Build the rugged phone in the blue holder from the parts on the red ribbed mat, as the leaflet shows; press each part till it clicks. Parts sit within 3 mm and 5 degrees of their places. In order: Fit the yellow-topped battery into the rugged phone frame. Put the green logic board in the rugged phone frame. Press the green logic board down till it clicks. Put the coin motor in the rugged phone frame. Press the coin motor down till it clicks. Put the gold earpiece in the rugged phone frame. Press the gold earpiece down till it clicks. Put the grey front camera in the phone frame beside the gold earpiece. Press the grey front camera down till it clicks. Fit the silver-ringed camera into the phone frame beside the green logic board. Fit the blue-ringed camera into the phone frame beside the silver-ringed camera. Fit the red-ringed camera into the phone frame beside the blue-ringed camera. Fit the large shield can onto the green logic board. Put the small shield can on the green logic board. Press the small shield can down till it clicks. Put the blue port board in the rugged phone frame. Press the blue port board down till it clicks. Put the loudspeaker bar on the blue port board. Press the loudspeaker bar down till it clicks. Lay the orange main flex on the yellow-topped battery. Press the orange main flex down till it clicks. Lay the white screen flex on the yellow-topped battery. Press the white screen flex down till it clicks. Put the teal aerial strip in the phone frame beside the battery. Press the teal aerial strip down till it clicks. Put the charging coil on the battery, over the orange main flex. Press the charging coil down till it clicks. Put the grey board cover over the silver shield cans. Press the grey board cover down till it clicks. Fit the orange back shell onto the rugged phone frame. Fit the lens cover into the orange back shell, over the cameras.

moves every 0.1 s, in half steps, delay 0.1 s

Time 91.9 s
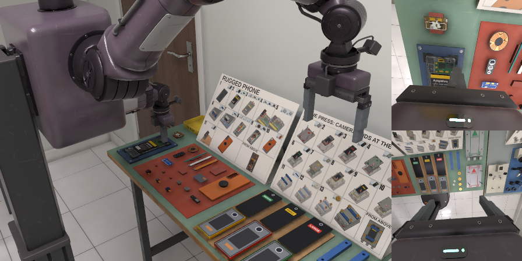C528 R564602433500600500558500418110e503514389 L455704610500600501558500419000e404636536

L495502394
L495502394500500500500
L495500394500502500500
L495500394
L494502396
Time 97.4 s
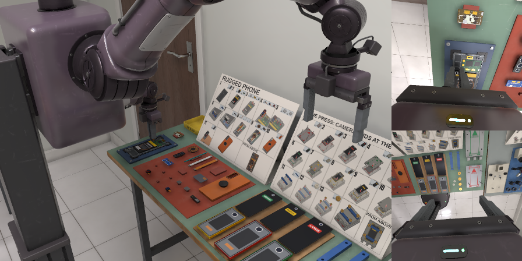C528 R564602433500600500558500418110e503514390 L441705622500600500558500419011e403634543

L499504497
L501508498501500498500
L500510500
L498510499
L498508499
L497508498
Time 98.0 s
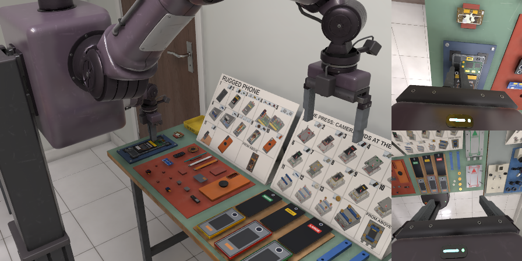C528 R564602433500600500558500418110e503514390 L442708622500600500558500419011e403634543

L496510495
L496514495
L494518494
L495520492
L495520492
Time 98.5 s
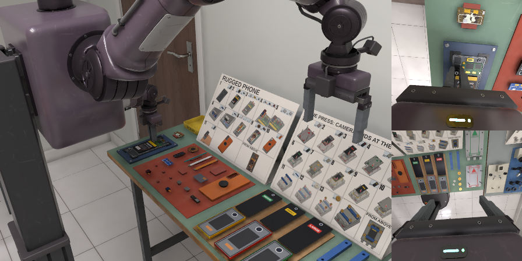C528 R564602432500600500558500418110e503514390 L442708622501600501558500419011e403634543

hold
hold
L496512495
L496506495499500502510
L498504496500500500505
hold
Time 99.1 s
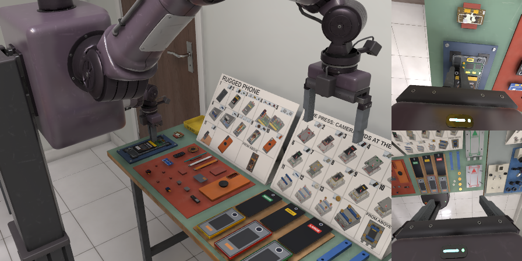C528 R564602433500600500558500418110e503514390 L442708622500600500558500419011e403634543

hold
hold
hold
hold
L497498498
